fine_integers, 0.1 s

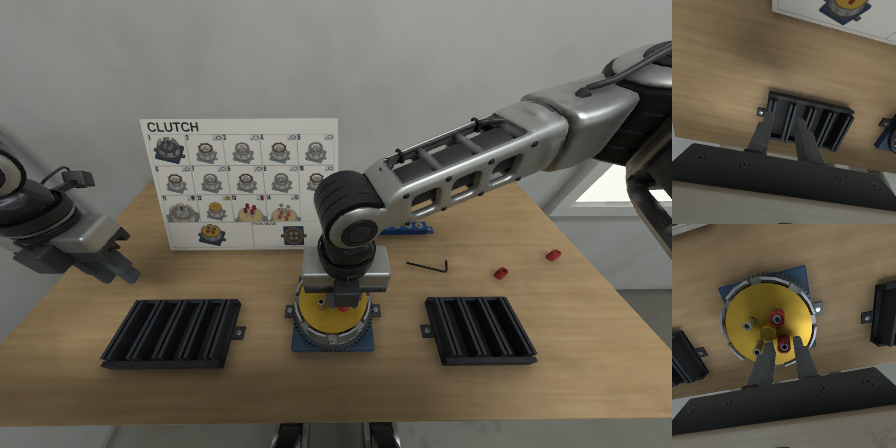R 283 -12 948, 0 0 -100, 1 -100 0, 26. L 310 360 982, 0 0 -100, 0 -100 0, 30. Base. Head 0 47. Camera 120 0 1310, 68 0 -73, 0 -100 0
28289,-1201,94812,-31397,-216,-64,2592,30996,36003,98206,-31391,21,53,3022,0,0,0,15,8205

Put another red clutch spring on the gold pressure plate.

28288,-1201,95512,-31390,-215,-75,3194,31004,35998,98201,-31393,21,56,3022,1,-1,1,18,8204
